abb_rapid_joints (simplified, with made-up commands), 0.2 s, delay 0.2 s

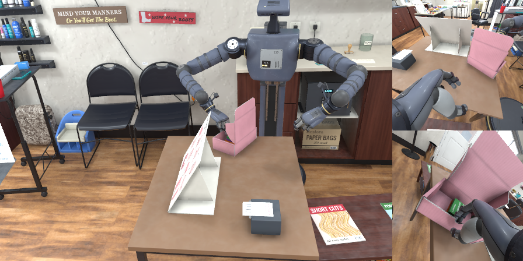R joints 43 62 -59 105 95 -46 -41, 484 -208 856, 6 13 -99, 40 91 14, 18, tips 15 31 124, 24 61 125, 6 67 125, -10 40 66, -21 39 59. L joints 79 43 -79 65 123 -75 -21, 582 195 984, -48 -30 -83, -64 76 9, 50, tips 15 -14 124, 24 -79 125, 6 -80 126, -10 -40 66, -21 -39 60. Torso joints 692. Base. Camera 2126 163 1828, -83 -27 -49, -27 96 -6
T_ROB_R: MoveAbsJ [42.6,62.3,-58.5,105.2,94.7,-45.9,-40.6], v10, fine, tool0;
T_ROB_R: g_MoveTo 17.8;
T_ROB_R: Set_thumb [15.5,31.4,124.1];
T_ROB_R: Set_index [24.0,61.4,125.4];
T_ROB_R: Set_middle [6.0,67.0,125.3];
T_ROB_R: Set_ring [-10.2,40.3,66.2];
T_ROB_R: Set_little [-21.2,39.0,59.2];
T_ROB_L: MoveAbsJ [79.3,43.0,-78.8,65.2,123.4,-75.2,-21.3], v10, fine, tool0;
T_ROB_L: g_MoveTo 50.2;
T_ROB_L: Set_thumb [15.3,-14.2,124.3];
T_ROB_L: Set_index [23.6,-79.3,125.5];
T_ROB_L: Set_middle [5.8,-79.6,125.8];
T_ROB_L: Set_ring [-9.6,-40.1,66.2];
T_ROB_L: Set_little [-21.4,-38.7,60.1];
Set_torso [692.5];
Set_base [0.0,0.0,0.0];

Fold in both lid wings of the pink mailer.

T_ROB_R: MoveAbsJ [42.7,62.0,-58.6,105.3,94.3,-45.9,-40.2], v10, fine, tool0;
T_ROB_R: g_MoveTo 13.5;
T_ROB_R: Set_thumb [14.6,36.6,124.1];
T_ROB_R: Set_index [24.0,61.6,125.4];
T_ROB_R: Set_middle [6.0,67.1,125.3];
T_ROB_R: Set_ring [-10.3,40.4,65.9];
T_ROB_R: Set_little [-20.8,38.9,59.1];
T_ROB_L: g_MoveTo 50.0;
T_ROB_L: Set_thumb [15.2,-14.5,124.2];
T_ROB_L: Set_index [23.6,-79.6,125.6];
T_ROB_L: Set_ring [-9.7,-40.1,65.7];
T_ROB_L: Set_little [-21.2,-38.6,60.1];
